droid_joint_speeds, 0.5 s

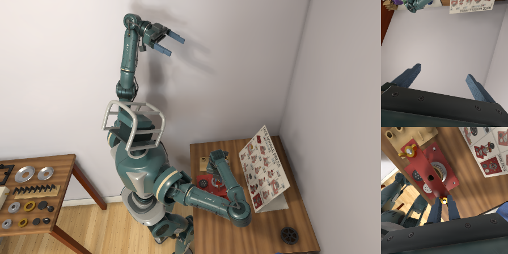R joints 118 73 -115 140 -83 86 35, 296 -258 1005, 1 0 -100, 50 -87 1, 15. L joints 165 -12 127 24 114 106 155, 346 19 1670, 33 -86 -39, 91 40 -10, 110. Torso joints 415. Base. Camera -203 -772 2212, 39 55 -73, 74 -66 -10

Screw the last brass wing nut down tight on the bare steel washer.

[0.06, 0.02, -0.06, 0.01, 0.01, -0.02, 0.17, 1.00, -0.01, 0.01, 0.00, -0.03, 0.00, -0.01, 0.01, 0.00, -0.001, 0.000, 0.000, 0.000]
